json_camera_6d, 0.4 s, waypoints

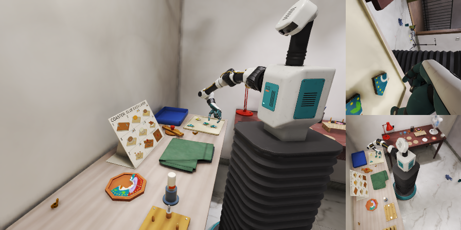R 322 43 1467, -37 89 -25, 89 26 -39, 36, tips 15 12 124, 15 82 125, 6 44 74, -10 40 66, -21 39 60. Base. Camera 588, 4 -94 -34
{"arm": {"position": [0.322, 0.043, 1.467], "rotation": [0.281, 0.364, 0.888, 0.885, 0.259, -0.386], "gripper": 0.036, "thumb": [0.015, 0.012, 0.124], "index": [0.015, 0.082, 0.125], "middle": [0.006, 0.044, 0.074], "ring": [-0.010, 0.040, 0.066], "little": [-0.021, 0.039, 0.060]}, "base": [0.000, 0.000, 0.000]}

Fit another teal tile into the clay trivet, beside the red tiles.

{"arm": {"position": [0.338, 0.071, 1.486], "rotation": [0.572, 0.277, 0.772, 0.732, 0.253, -0.633], "gripper": 0.036, "thumb": [0.015, 0.012, 0.124], "index": [0.015, 0.082, 0.125], "middle": [0.006, 0.044, 0.073], "ring": [-0.010, 0.040, 0.065], "little": [-0.022, 0.039, 0.060]}, "base": [0.000, 0.000, 0.000]}
